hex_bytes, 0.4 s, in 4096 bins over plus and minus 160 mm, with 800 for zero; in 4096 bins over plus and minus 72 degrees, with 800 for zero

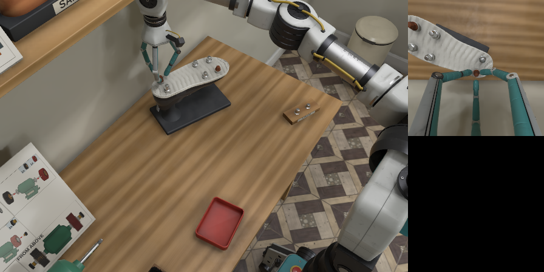R -109 874 858, 0 100 1, -91 1 -42, 23, tips 0 -18 200, 16 9 200, -15 9 200. Base. Camera 1071, 2 81 58, 100 -3 0

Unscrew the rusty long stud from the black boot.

806801890800800800DD9800800800800800800800800800800800800
